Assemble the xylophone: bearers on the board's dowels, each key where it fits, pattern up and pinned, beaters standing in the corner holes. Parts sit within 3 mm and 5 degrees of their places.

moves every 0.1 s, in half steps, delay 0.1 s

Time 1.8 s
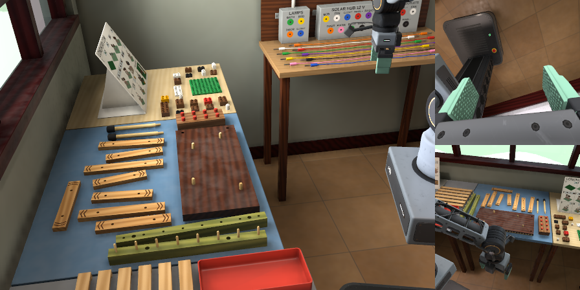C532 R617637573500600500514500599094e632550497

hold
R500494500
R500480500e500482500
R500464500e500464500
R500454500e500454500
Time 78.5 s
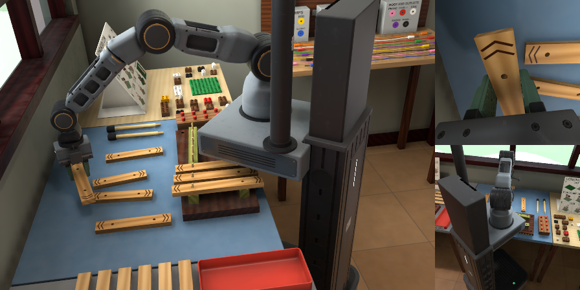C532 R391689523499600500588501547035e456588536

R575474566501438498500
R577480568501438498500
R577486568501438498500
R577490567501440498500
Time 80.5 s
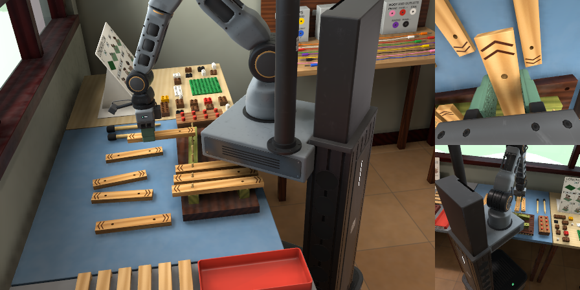C532 R437682559501600500488501599035e479557555

B443500501
B439500501
B439500502
B443500502
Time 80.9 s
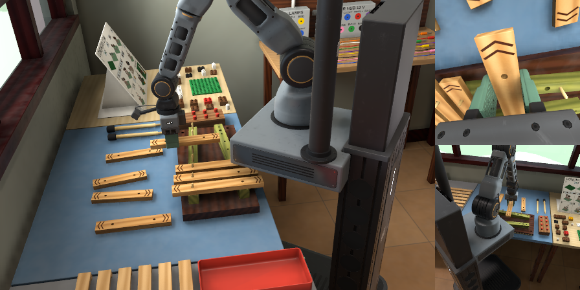C532 R457681547501600500488500599035e498557543

B450500501
B461500501
B475500501
hold
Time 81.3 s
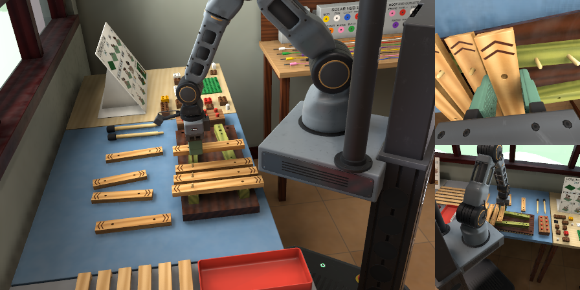C532 R476681535501600500487500599035e516557532

hold
hold
hold
hold
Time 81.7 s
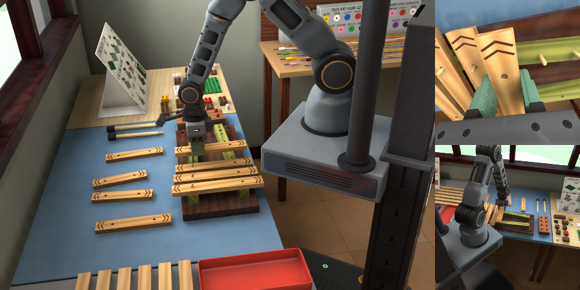C532 R477681535501600500487500599035e518557531

R501504504
R502506507500502500500
R503506505
R502506501
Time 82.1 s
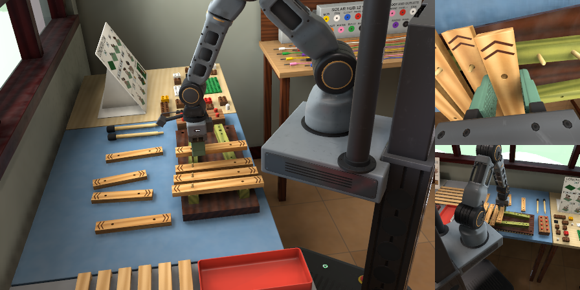C532 R477682536501600500488500599035e518557531

R502508501
R502512501
R500520500
R498528499
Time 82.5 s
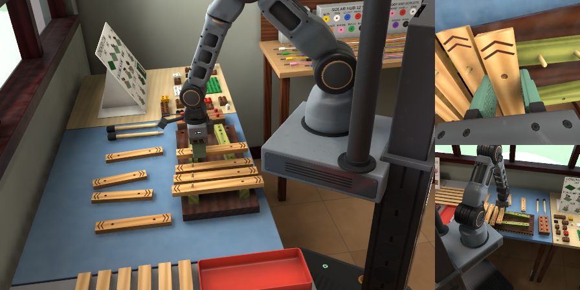C532 R478684536501600500488500599035e517558532

R500528500
R500524500
hold
R500504500
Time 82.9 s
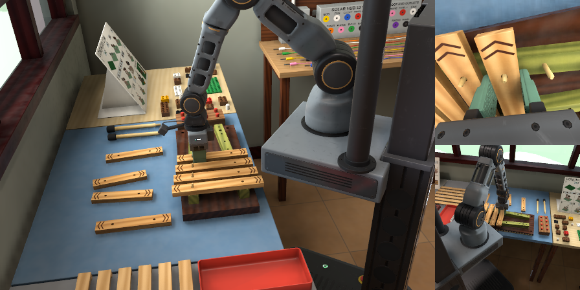C532 R478690536501600500488500599035e513562532

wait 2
R502500501500500500510
R500500500500500500504
R500486500
R500464500
R488452484
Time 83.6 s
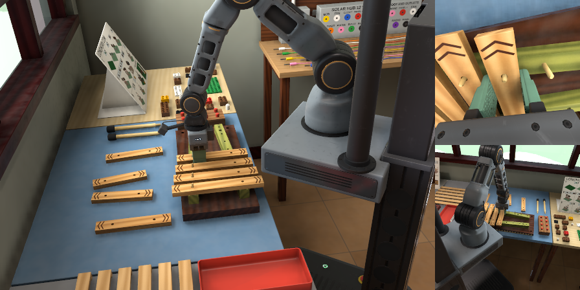C532 R478689536501600500488500599035e513562532

R463458453
R441474426
R432490413
R430502413
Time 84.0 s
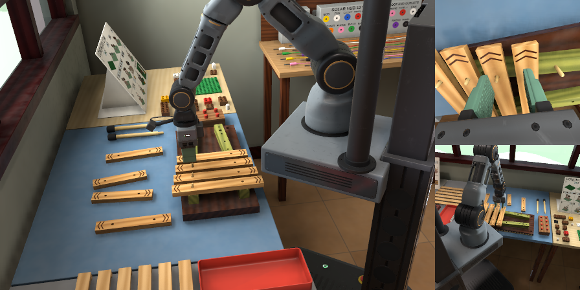C532 R469681525501600500488500599045e516559526

R431508411
R431510411
R431510411
R431516411
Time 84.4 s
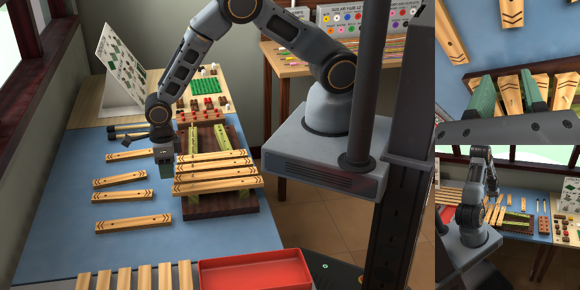C532 R455682506501600500488500599039e510566517

R430522413499500502500
R434532416
R437542419
R449552434
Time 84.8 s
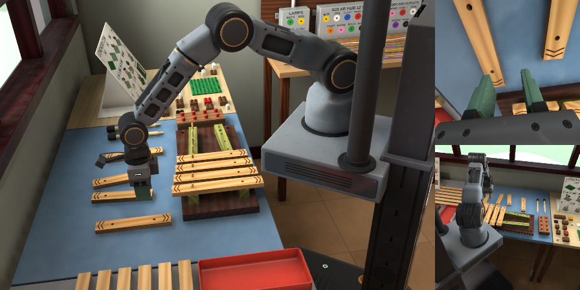C532 R441688488501600501488500599039e503580507

R467556460
R484544483
R493522496
hold
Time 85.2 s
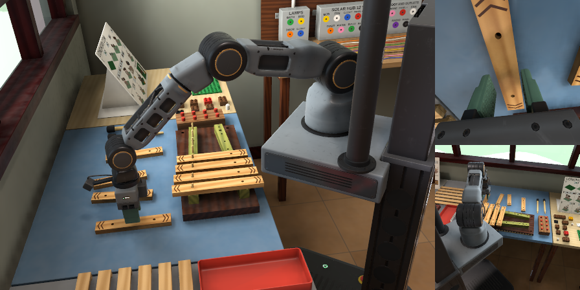C532 R434697481501600500488500599039e498595502

hold
R499516502500500500507
R499532502
R499536502
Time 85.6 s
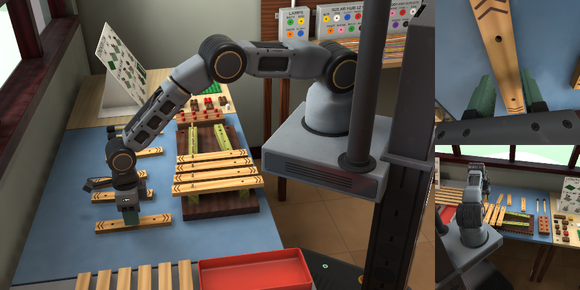C532 R434699481500600500488500599039e498597502

R500528500
R500514500
R500506500
hold
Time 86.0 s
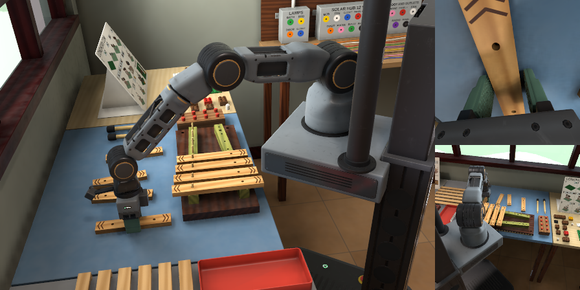C532 R434705481500600500488500599046e497601502

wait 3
R500498500499498502460
R500498500500498500460
R500500500500500500460
hold
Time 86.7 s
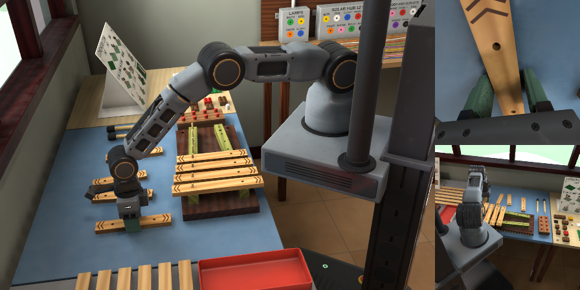C532 R434705481500600500487500599046e497601502

R502500501500500500464
hold
R500496500
R500490500
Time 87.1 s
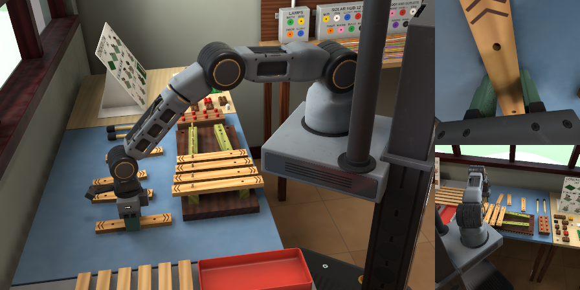C532 R434705481500600500487500599035e497601502

R494470509
R484444522
R478426542
R480422559
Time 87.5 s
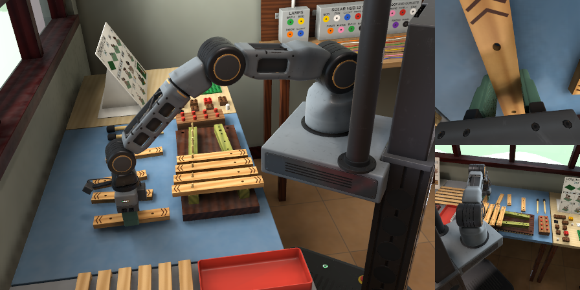C532 R433699483500600500487500599035e498597503

R493428571
R514438578
R538454581
R559468580
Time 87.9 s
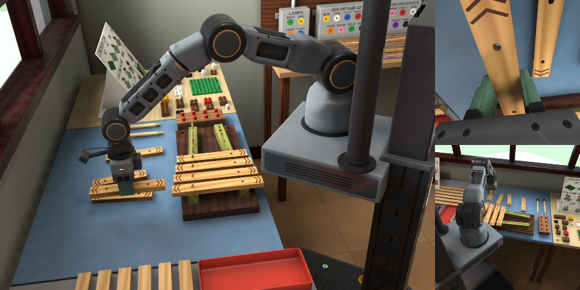C532 R431685494500600500487500599035e500585511

R573480576
R578486571
R581492570
R583496568
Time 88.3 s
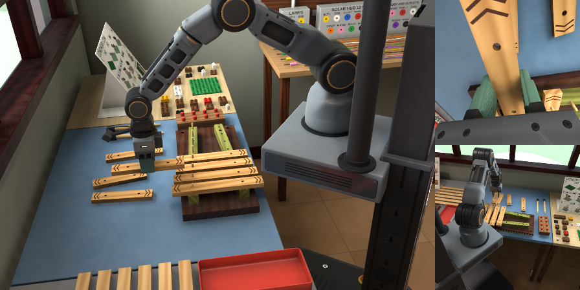C532 R445678512500600500487500599035e507570519

R583500568
R581500568
R581502570
R580504571
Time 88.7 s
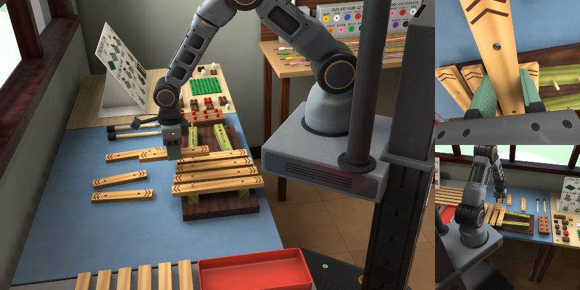C532 R462678527500600500487500599035e514560526

R577506575
R573508574
R563512567
R548516552
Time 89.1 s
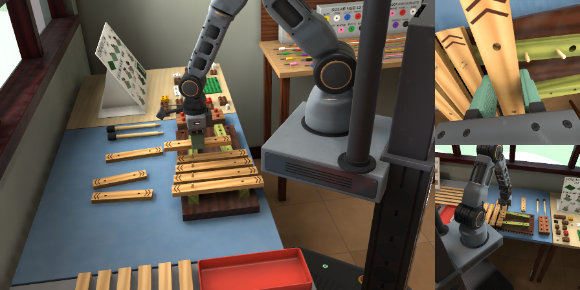C532 R477679540500600500487500599035e521555535

R530514533
hold
hold
hold
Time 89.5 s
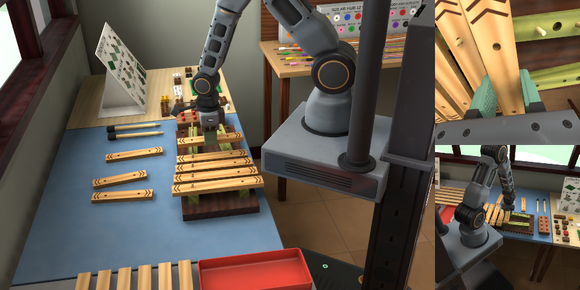C532 R486682549500600500487500599035e522555539

hold
R499502502500502500500
R499508502
R499512502
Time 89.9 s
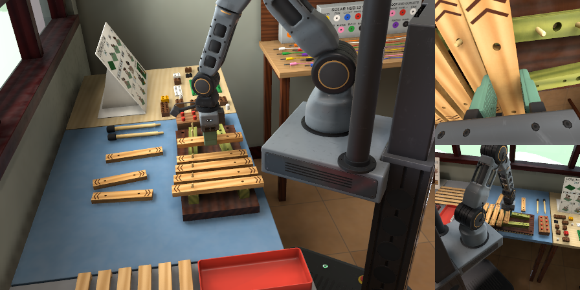C532 R486682549500600500488500599035e522555539

R500516500
R500522500
R500528500
R500528500
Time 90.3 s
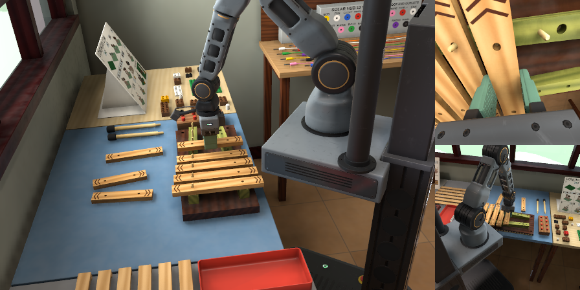C532 R486686549500600500488500599035e519557540

R500524500
R500514500
hold
hold
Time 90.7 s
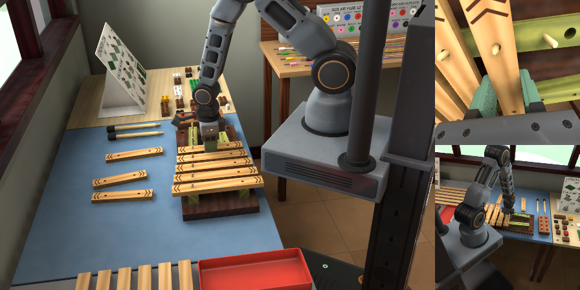C532 R486690549500600500488500599035e516561541

R500502500498500499510
R500502500498500499504
R500488500500500500500
R500464500
R481450507
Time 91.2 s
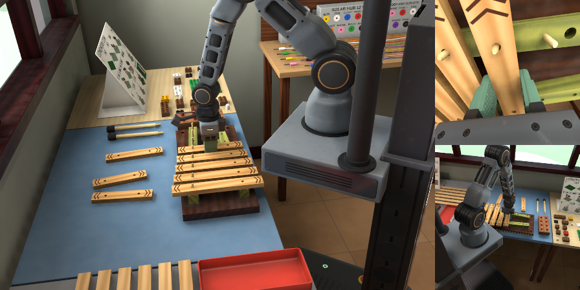C532 R486690549500600499488501599035e517560541

R450458517
R418476527500498500500
R404492532500496500500
R402500533500496500500
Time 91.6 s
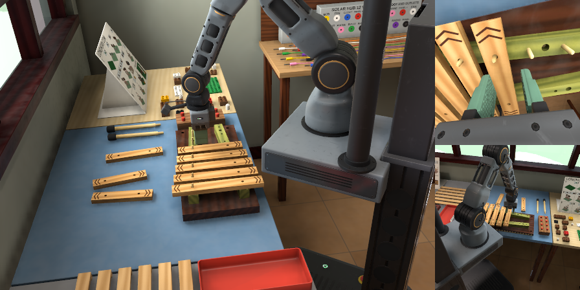C532 R476681552500600500488500599039e519558541

R402506533500496500500
R400510533
R402512532500496500500
R402516532
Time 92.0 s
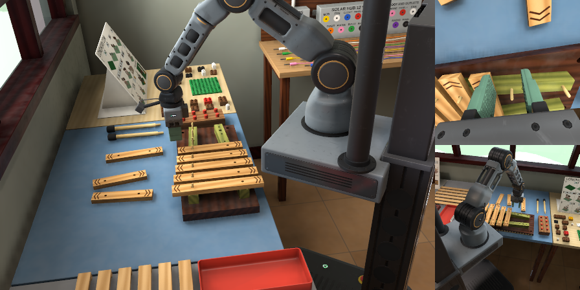C532 R456682559501600500485500599039e510569544

R402522532499498502500
R407534531499496502500
R413546530
R434554523
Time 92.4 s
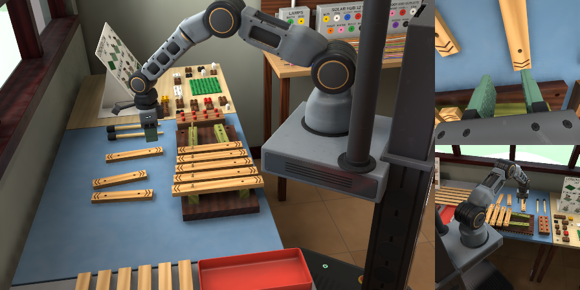C532 R435687566501600499482501598039e501587547

R459554514501498502500
R482540505
R494520500
hold
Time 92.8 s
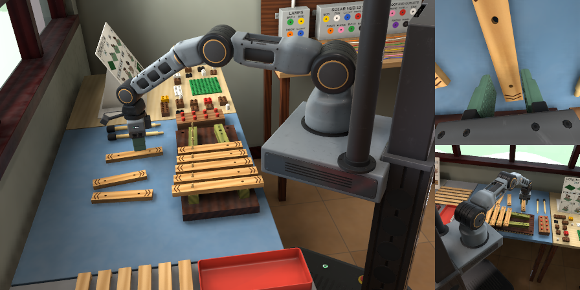C532 R426697569501600500481501598039e497605548

R500500500500500500500
hold
hold
R500516500500500500507
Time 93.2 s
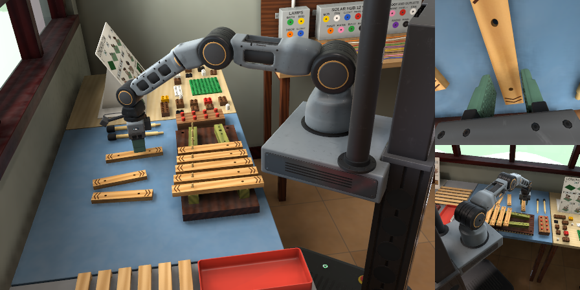C532 R426698569500600500481500598039e496606548

R498532499500498500500
R498536499
R500528500
R502516501
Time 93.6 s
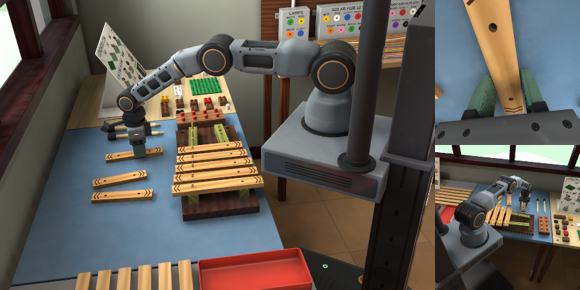C532 R425703569501600500480500598039e496611548

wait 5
R500500500500500500460
R500500500500500500460
R500500500500500500460
hold
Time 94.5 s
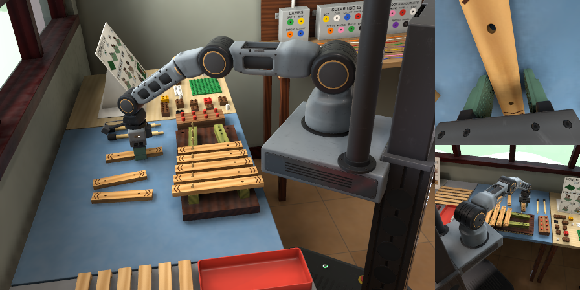C532 R425705569500600500480500598046e496612548

hold
R500500500500500500463
hold
hold
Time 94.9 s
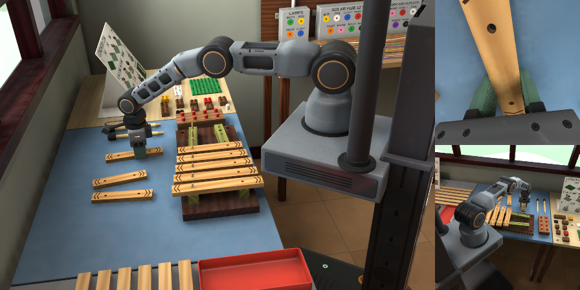C532 R425705569500600500480500598035e496613548

R500496500
R500488500
R502466501
R506436500500502500500
R517414498
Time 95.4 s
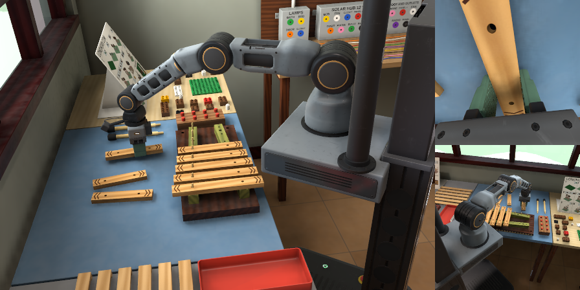C532 R426700569500600500480500598035e496610548

R534410497500502500500
R555420496500504500500
R576436494
R592458490501502498500
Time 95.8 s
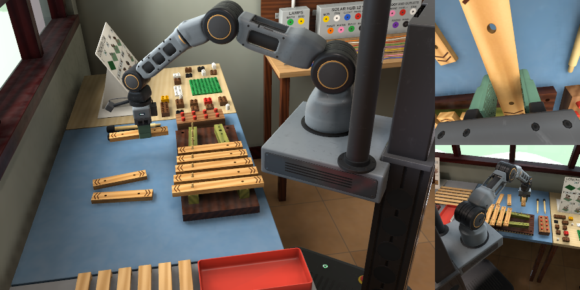C532 R434683568500600500482500598035e501588548

R599480487501502498500
R603494488499504498500
R605500489
R605500489500504500500
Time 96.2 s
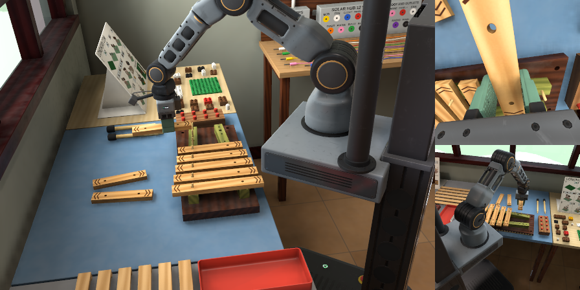C532 R452679566500600500484500599035e510570547

R605502489
R605504489501504498500
R603506488
R590510489
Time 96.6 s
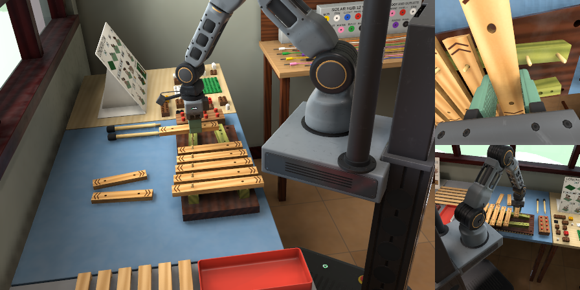C532 R477679564500600500487500599035e519559546

R569514492500502500500
R541512495
R517506498
R504500501
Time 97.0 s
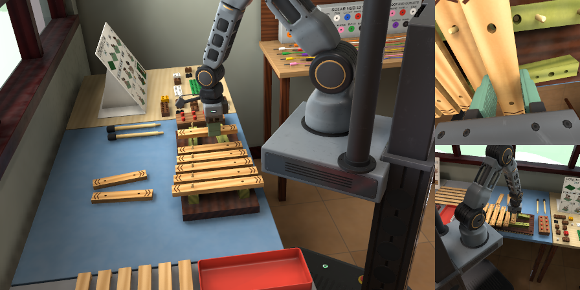C532 R489681562500600500488500599035e524555546

hold
hold
R500504500
R500508500498502499500
R500514500
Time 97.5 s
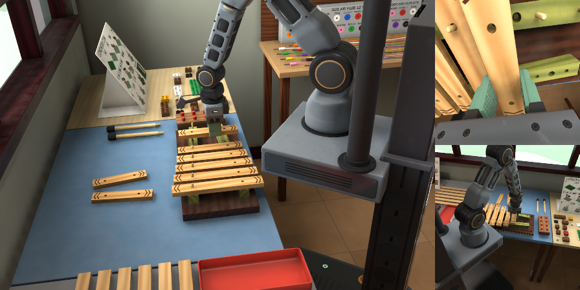C532 R489682562500600500488500599035e524555547

R500518500500500500500
R500524500
R498526499
R500526500
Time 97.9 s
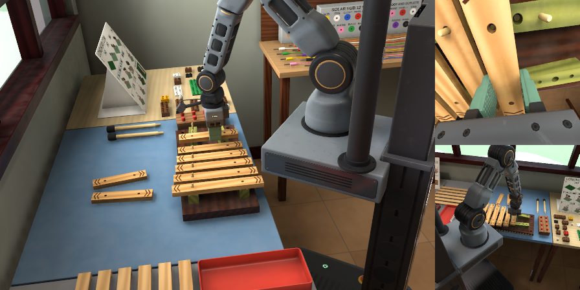C532 R489686562501600500488500599035e522558548

R500522500
R500514500
R500506500
hold
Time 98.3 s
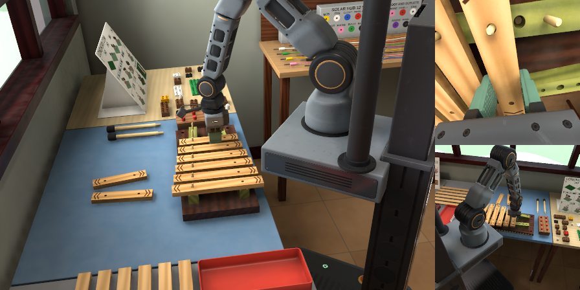C532 R489690562500600500488500599035e519561549

hold
R500500500500500500510
R500500500500500500504
R500488500
R500464500
R485452488
